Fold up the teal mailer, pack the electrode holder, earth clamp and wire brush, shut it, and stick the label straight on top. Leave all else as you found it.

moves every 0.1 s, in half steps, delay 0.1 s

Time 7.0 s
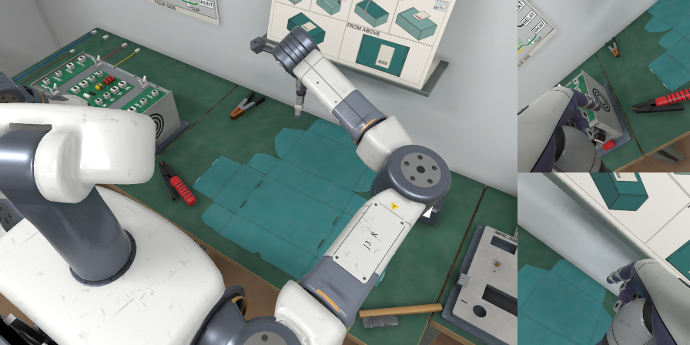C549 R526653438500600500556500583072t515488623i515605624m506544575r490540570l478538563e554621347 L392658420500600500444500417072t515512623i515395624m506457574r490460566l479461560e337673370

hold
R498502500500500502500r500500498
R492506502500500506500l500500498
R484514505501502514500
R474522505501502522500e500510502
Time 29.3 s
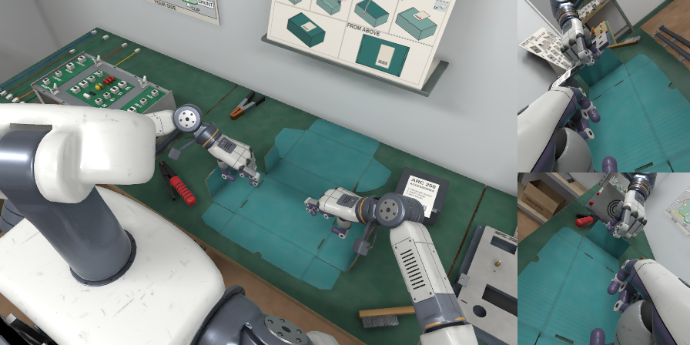C549 R530701381480597516425474561030t516516607i516578607m506544574r490541566l479539559e570671281 L482701414523597488416526547029t516484607i516422607m506457575r490460566l478461560e373662417

hold
Rt500499501i500501502
Rt501495508i499506510
Rt502487515i498517516
Rt498478515i499522514
Rt497478509
Rt500485502i501507501
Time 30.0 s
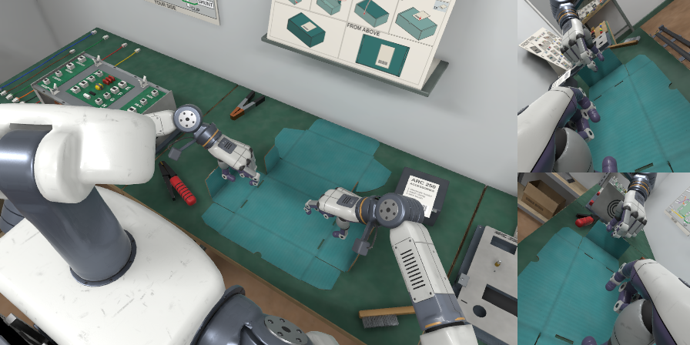C549 R530701381479597516425474561051t518504621i514596624m506544574r490541566l479539559e570671281 L482701414523597488416526547029t516484607i516422607m506457575r490460566l478461560e373662417

Rt500494500i501504499
Rt500497499
hold
R498500504500500498500t499507501i500493501 L500500498500498502500
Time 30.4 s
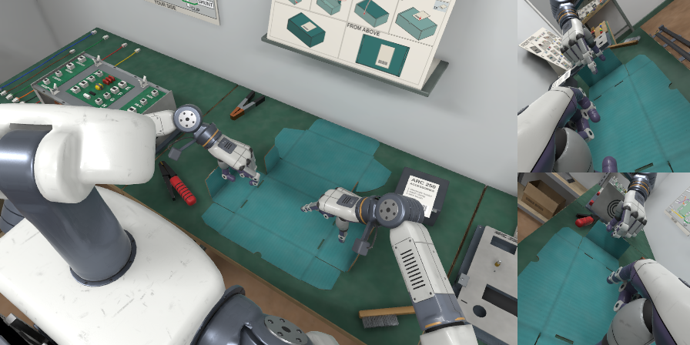C549 R530701381479597516425474561071t516489623i515605624m506544574r490541566l479539559e570671281 L482701414523597488416526547029t516484607i516422607m506457575r490460566l478461560e373662417

R488506539492498490500t500510501i500489501 L499502486500486504500
R478514577483494479500t500509501i500492501e493496612 L499502470500472504500
R472522597481494473500t500506500i500494500 L498502462500464504500
R472530595483494473500i500496501 L498502460500462506500
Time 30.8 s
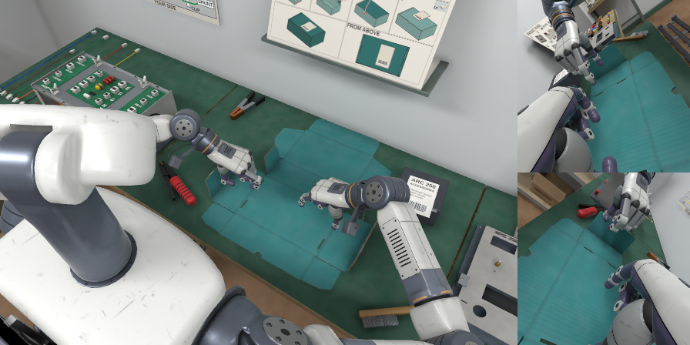C549 R528704391489599508422486560057t516498624i515596625m506544574r490541566l479539559e569671293 L482702410522597491409523535029t516484607i516422607m506457575r490460566l478461560e370661417

R481556565487496483500t500509501i500489501m500500498r500500499l500500499 L500502456500462506500
R491578530494498490500t500502500i500499500m500499500r500500501l500500501 L502500456500462506500
R498562508 L504504456500462506500
Rm500500501r500500501 L504508460500462504500
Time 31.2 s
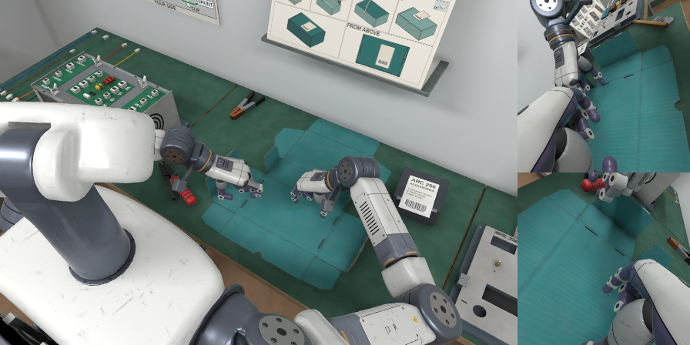C549 R525716403500600499419500559048t516504625i515589626m506543574r490541566l478539559e563672312 L482702401519598497402519509029t516484607i516422607m506457575r490460566l478461560e367662415

L502516462500460504500
L504522464500460506500
L506530464500462506500
R502502500 L508538464500462506500
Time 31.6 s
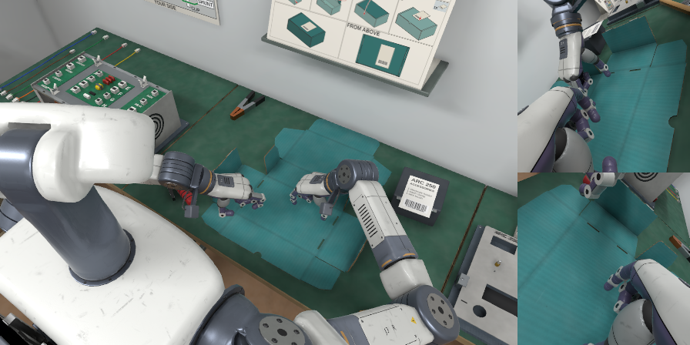C549 R525717403500600500419500559051t516502624i515592625m506544574r490541566l478539560e562673312 L482706393515599502403515480029t516484607i516422607m506457575r490460566l478461560e371672411

L508542464500462506500
L508544464500460504500
L508546464500462504500
L506544466498464506500
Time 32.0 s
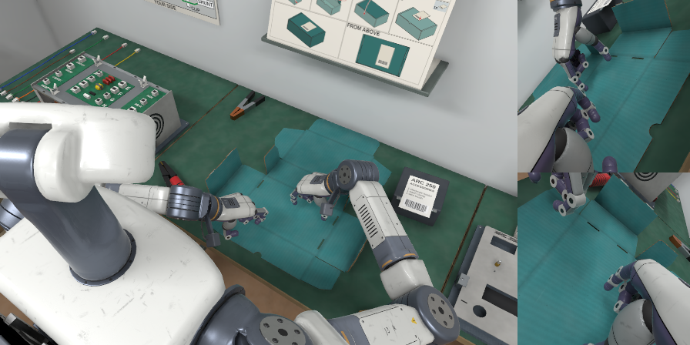C549 R525718403500600500419500559051t516502624i515592625m506544574r490541566l478539560e562673312 L484715386511599505412512454029t516484607i516422607m506457575r490460566l478461560e379687401

L505528476500476504500
hold
L500502500
hold
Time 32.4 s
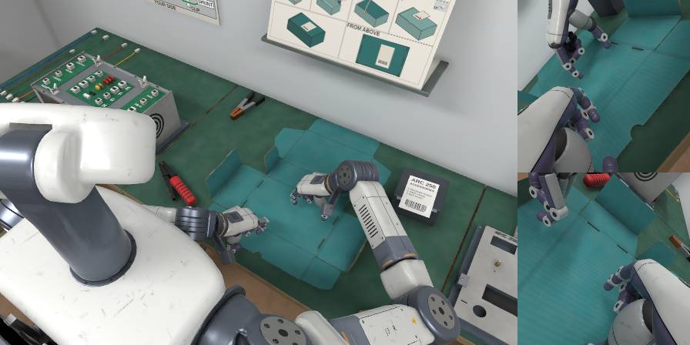C549 R525718403500600500419500559051t516502624i515592625m506544574r490541566l478539560e562673312 L485720381508599506420510442029t516484607i516422607m506457575r490460566l478461560e384696392

hold
hold
R500500498
hold
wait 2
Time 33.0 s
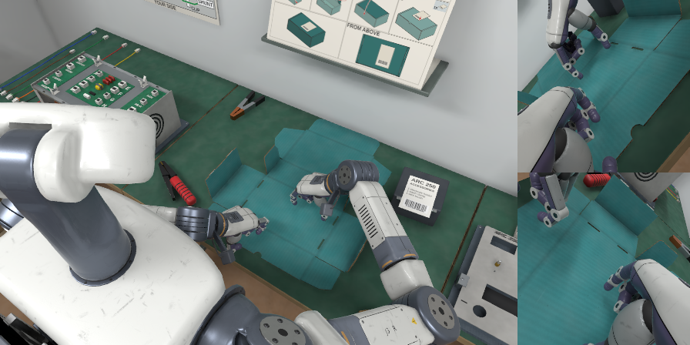C549 R525718403500600500419500559051t516502624i515592625m506544574r490541566l478539560e562673312 L485720382508599506419510442029t516484607i516422607m506457575r490460566l478461560e384695393

R502508500 L502512500
R502518500 L502524500
R500524500 L502528500
R500522500 L502526502
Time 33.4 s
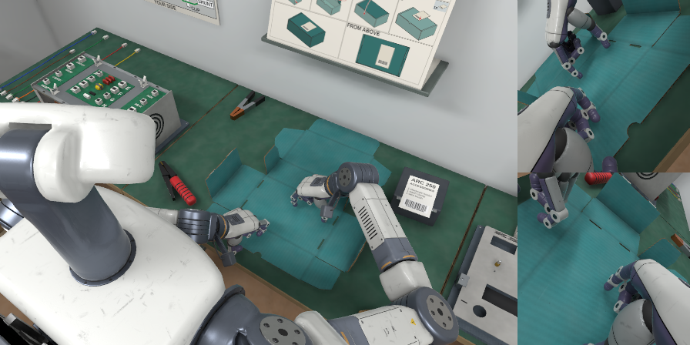C549 R525720403500600500419500559051t516502624i515592625m506544574r490541566l478539560e562674312 L485723382508599506419510442029t516484607i516422607m506457575r490460566l478461560e384696392

R500522500 L502518502
R502524500 L502510502500498500500
L504504506
Rt499501500i499501500 L507504512
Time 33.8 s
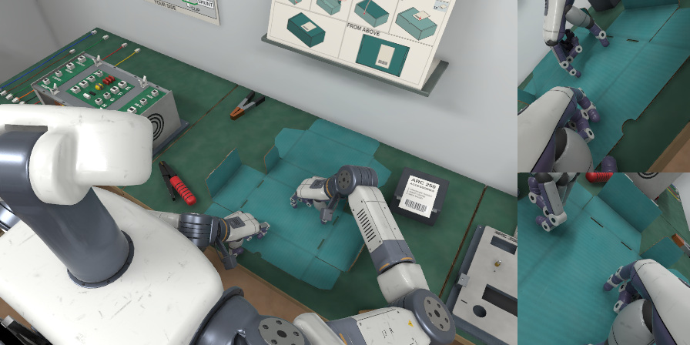C549 R525722403500600501419499559052t516501624i516591625m506544574r490541566l478539560e561675312 L485726382508599506420511441029t515483607i516422607m506457575r490460566l478461560e383696391

Rt499501501 L509504516
R502524498 L509502514
Rt499502501 L506502510502500498500
Rt499502500i499502500 L504500508506500492500
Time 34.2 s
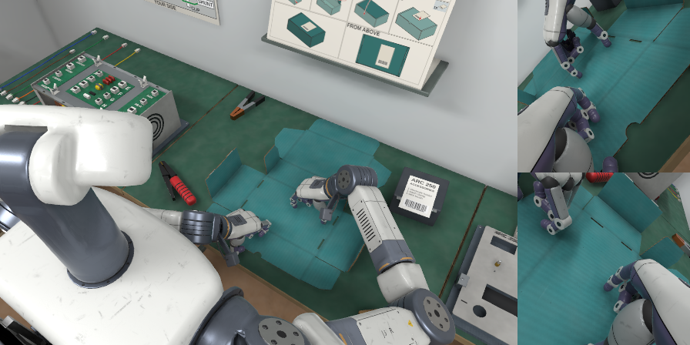C549 R525722403500600501419499559052t515501625i515590625m506544574r490541566l478539560e561675312 L486726383508599506420510441030t516485607i516422607m506457575r490460566l478461560e384696392

L502496506513500483500e474496495
L502492504519500475500
R504526500t499502500i499503500 L502492504519500473500t499498499
L502492504517500475500
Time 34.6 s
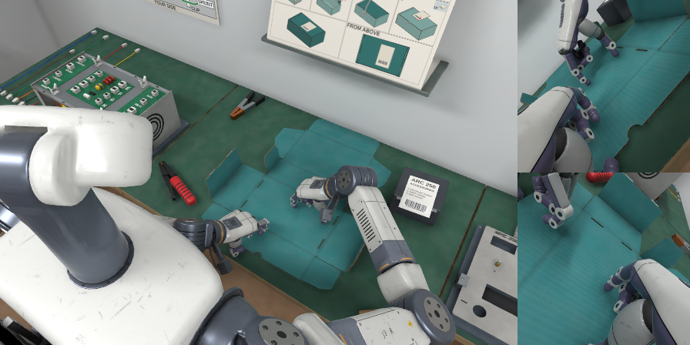C549 R525722403500600501419499559052t515501624i515591625m506544574r490541566l478539560e561675312 L486724383521596516422526443031t516486608i516422607m506457575r490460566l478461560e380696390

Rt499503501 L502490506511500483500t499497498
L504490506
L506486508t499497498
Ri500502500 L506482510500500500500t499497498
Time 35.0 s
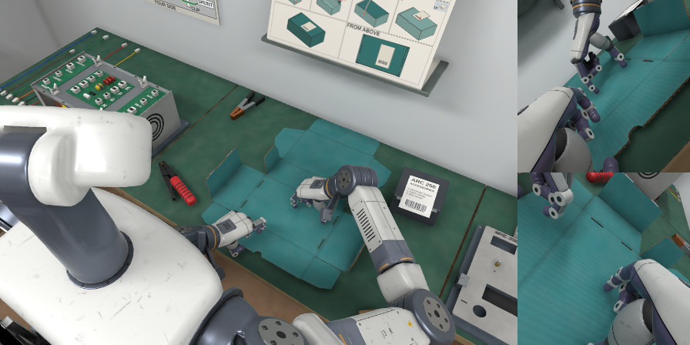C549 R525721403500600501419499559051t515501625i515591626m506544574r490541566l478539560e561675312 L486722383530593522425537445030t516485607i516422607m506457575r490460566l478461560e374695387

Rt500506500i500497500m500500499r500500499l500500499 L509478512
Rt500511500i500491500m500500497r500500497l501500497 L509476514t499499499
Rt500517500i501485500 L509472514t500502500
Rt500516500i500486500m500500497r500500497 L511470516498500502500
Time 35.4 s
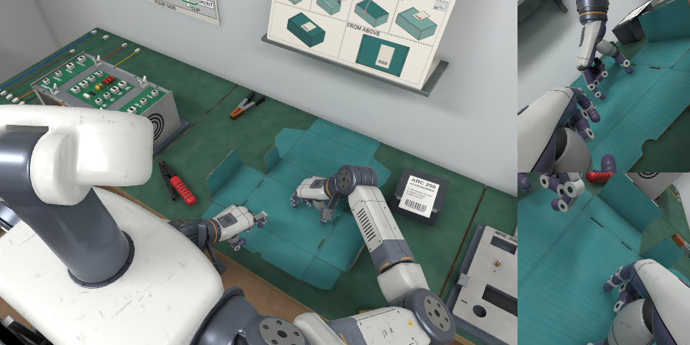C549 R525722403500600501419499559051t516501624i515591625m506544572r490541565l479539558e561675312 L487717385530593522425537445027t515482606i516422607m506457575r490460566l478461560e376695388

Rt500512500i500490500m500500497r500500497l501500497 L515468519t501502501
Rt500508500i500494500m500500497 L517470523e523492527
Rt500505500i500497500m500500497r500500497 L519472529t500501500
Rt500504501i500498501m500500497l500501498 L524474535
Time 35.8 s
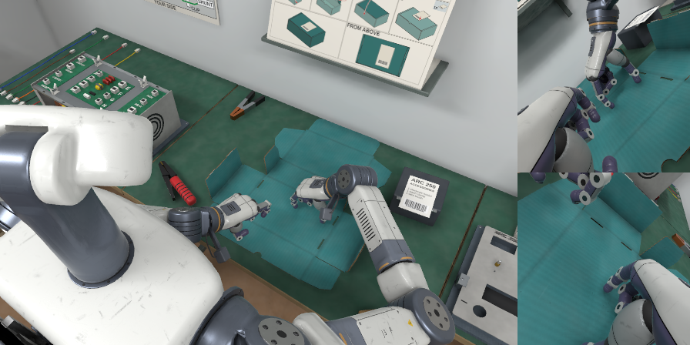C549 R525722403500600501419499559048t516503624i515589625m506544569r491540561l480539555e561675312 L490710389530593521425536445029t516484607i516422607m506457575r490460566l478461560e380694392

Rt500502501i500499501r499501498l499501499 L528478541498500502500
Ri500500501m500500501r499501500l499500500 L530484545
Rt500501500i500501500m500500503r499501502l500500502 L528498547
Rr500500503 L524510547
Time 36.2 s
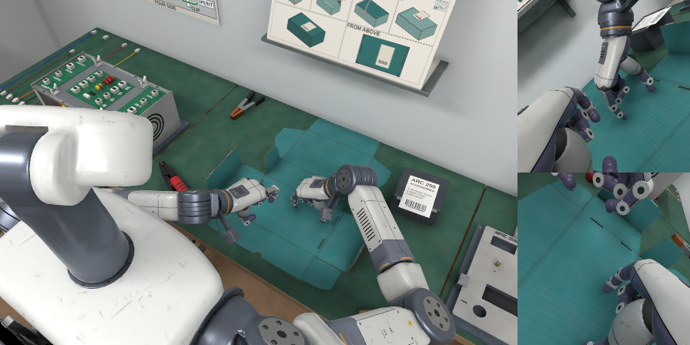C549 R525721403500600501419499559048t516503625i515588626m506544567r490541560l478540554e561675312 L495706397529593521425535445029t516484607i516422607m506457575r490460566l478461560e386692398

Rt499500500m500500503l501500502 L520522551498500502500
Ri499502500r500499502l500499502 L521528555
Rm500500502 L516532549
L504528536498502502500e491486512
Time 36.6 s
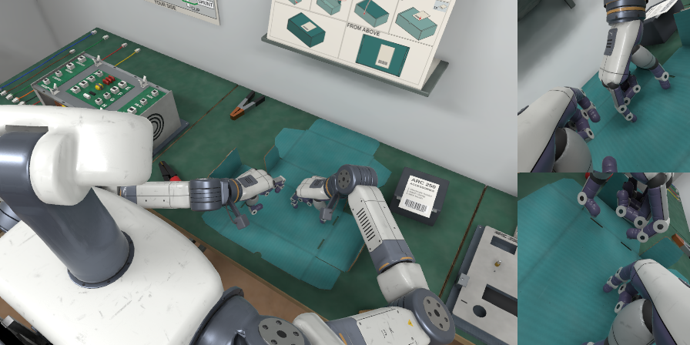C549 R525721403500600501419499559048t516503625i515588626m506544571r490540563l479540557e561675312 L499710407528594520424534445029t516484607i516422607m506457575r490460566l478461560e387690401

Ri500502500m500500501r500500501l501500501 L465506520493508512500e467464530
Rm500500501 L428484505487516521500e440440539
Rr500500501 L405486490485524523500e413426532
Rt499499500 L401500485489528519500e403420519
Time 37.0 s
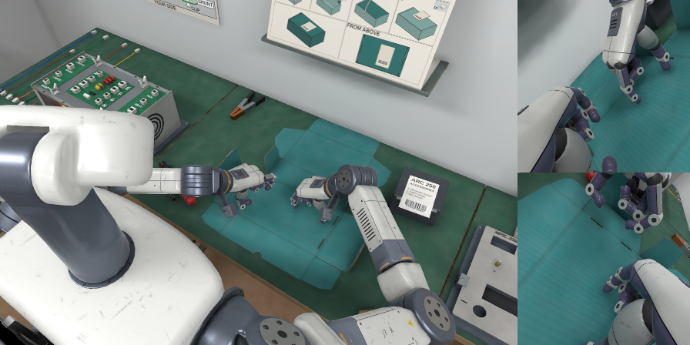C549 R525721403500600501419499559048t516503625i515589626m506544572r490540564l479539558e561675312 L489710409519597512417523449029t516484607i516422607m506457575r490460566l478461560e380683406

L416514492492528510500
L432520501496524504500
L440524507498522502500
Rm500500501 L448522508498520500500
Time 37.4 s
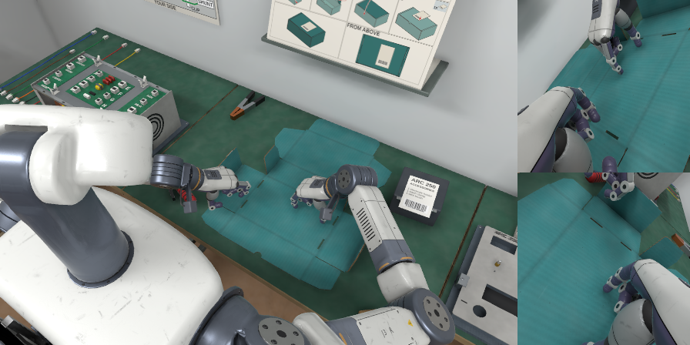C549 R525721403500600501419499559048t516503625i515588626m506544572r490540564l479539558e561675312 L471713408515599506408516465029t516484607i516422607m506457575r490460566l478461560e361668408

L475508521498516500500
L506492534498514500500
L526488541500512500500
L532490541500514500500
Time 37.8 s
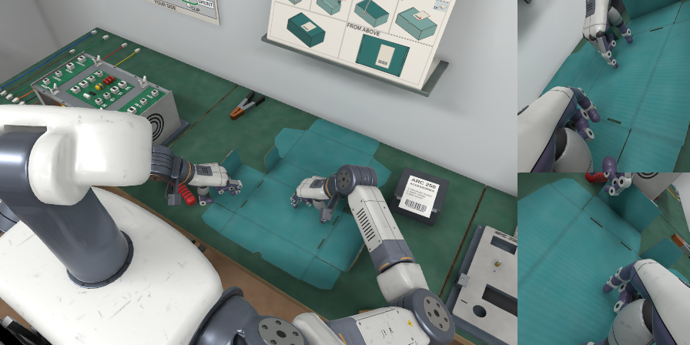C549 R525721403500600501419499559048t516503625i515588626m506544573r490540564l479539558e561675312 L468713412515599504404516477029t516484607i516422607m506457575r490460566l478461560e355659408

L538496534498518502500
L544496532498522502500
L551496520500528500500
L552496508500534500500
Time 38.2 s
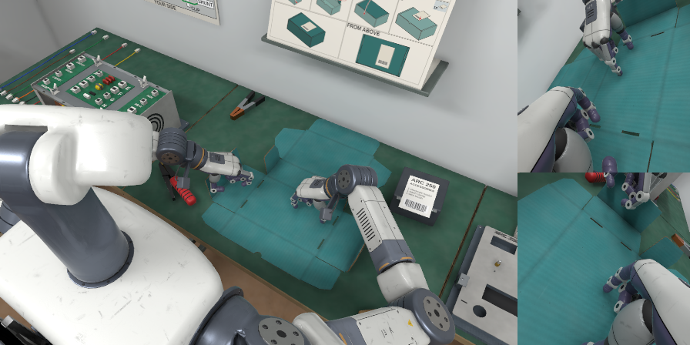C549 R525721403500600501419499559048t516503625i515588626m506544573r490540564l479539558e561675312 L476712419515599501402515491029t516484607i516422607m506457575r490460566l478461560e362659413

L552494492500538500500
L549492476500538500500
L542490458500536500500
L534492446500536500500
